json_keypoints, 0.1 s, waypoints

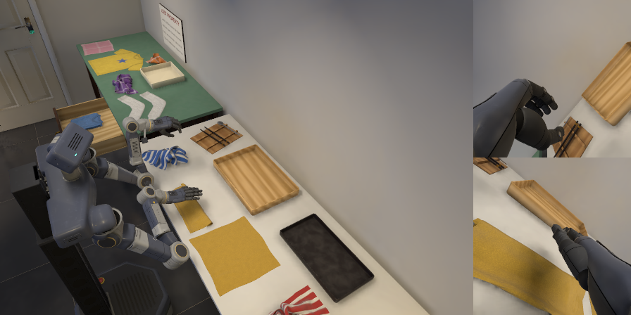R 446 -15 859, 29 0 -96, 96 0 29, 30, tips 56 104 74, 27 143 97, 4 154 102, -18 145 98, -40 123 85. L 541 244 1097, 57 9 -82, -81 26 -53, 30, tips 15 -25 124, 21 -70 126, 4 -70 125, -12 -70 121, -28 -72 109. Base. Camera 112 -1120 2159, 38 65 -66, 87 -50 0
{"right": {"points": [411.6, -15.0, 974.0, 422.4, -14.8, 851.9, 470.0, -14.7, 866.3], "thumb": [55.5, 103.7, 74.2], "index": [26.7, 143.2, 97.0], "middle": [4.5, 153.6, 101.6], "ring": [-17.7, 145.0, 97.6], "little": [-40.1, 122.7, 85.3]}, "left": {"points": [472.6, 233.4, 1195.1, 521.0, 250.9, 1083.9, 561.2, 238.1, 1110.6], "thumb": [15.0, -24.7, 124.2], "index": [20.8, -69.7, 125.6], "middle": [3.7, -69.5, 124.9], "ring": [-12.3, -70.2, 121.2], "little": [-27.6, -72.3, 108.9]}, "base": [0.0, 0.0, 0.000]}

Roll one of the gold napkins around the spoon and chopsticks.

{"right": {"points": [412.9, -15.0, 974.8, 422.6, -15.1, 852.7, 470.3, -15.0, 866.5], "thumb": [55.6, 103.7, 74.2], "index": [27.2, 143.3, 96.9], "middle": [4.5, 153.7, 101.5], "ring": [-17.8, 145.1, 97.6], "little": [-39.4, 122.6, 86.0]}, "left": {"points": [471.1, 215.5, 1198.8, 521.8, 231.7, 1088.3, 560.5, 215.2, 1115.0], "thumb": [15.2, -23.6, 124.6], "index": [20.8, -69.6, 125.7], "middle": [3.8, -69.3, 124.9], "ring": [-12.4, -69.4, 121.3], "little": [-27.5, -72.4, 108.8]}, "base": [-0.2, -0.2, 0.000]}
